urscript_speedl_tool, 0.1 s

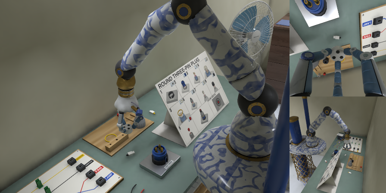R -124 651 873, -9 100 0, -99 -9 -7, 35, tips 0 -26 146, 23 13 146, -21 13 146. Base. Camera 795, -4 51 86, 100 8 0

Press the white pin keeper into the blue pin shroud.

speedl(in_tool([0.172, -0.211, -0.016, 0.03, 0.05, -0.64]), a=5)
rq_move(218)
set_thumb([0.000, 0.000, 0.000])
set_index([0.000, 0.000, 0.000])
set_middle([0.000, 0.000, 0.000])
set_base([0.000, 0.000, 0.00])
